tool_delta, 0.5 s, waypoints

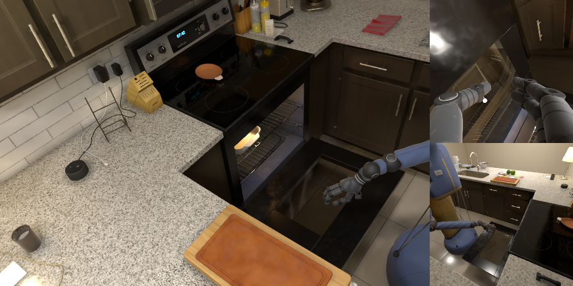R 360 1488 1081, -66 75 -3, -75 -66 -5, 41, tips 0 -33 177, 15 31 178, -15 30 178. Camera 1611, -11 67 73, 99 16 0

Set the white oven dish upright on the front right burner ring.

R386658506487470527499t500500500i500500500m500500500
